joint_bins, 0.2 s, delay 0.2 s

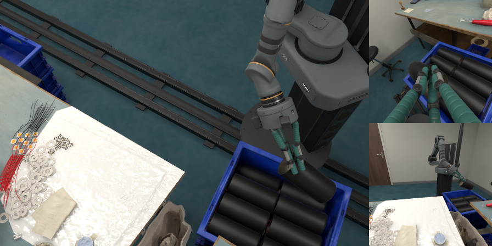R joints 65 -112 37 125 105 50 -15, 311 324 830, -8 80 -59, 90 31 31, 11. Torso joints 627. Base. Camera 754 576 1782, -18 -46 -87, -93 37 0

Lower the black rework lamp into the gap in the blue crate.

131 124 137 129 132 138 121 0 128 128 128 128
